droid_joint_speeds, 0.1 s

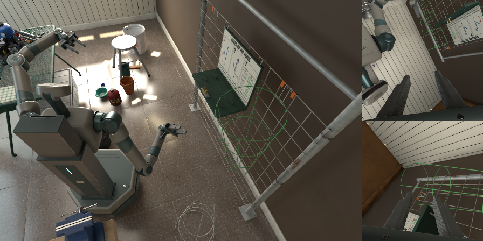R joints -24 20 33 115 -106 -96 -3, 125 -675 781, -48 -57 67, -14 -70 -69, 45. L joints 115 27 -105 67 21 91 78, 552 20 1132, -64 -77 -1, 73 -62 30, 55. Torso joints 420. Base. Camera -691 -657 1959, 61 -1 -80, 0 -100 1

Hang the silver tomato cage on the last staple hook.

[-0.16, -0.47, 0.25, 0.25, 0.79, 0.11, 0.92, 0.65, 0.00, 0.00, 0.00, 0.00, 0.00, 0.00, -0.01, 0.57, 0.003, 0.000, 0.000, 0.00]
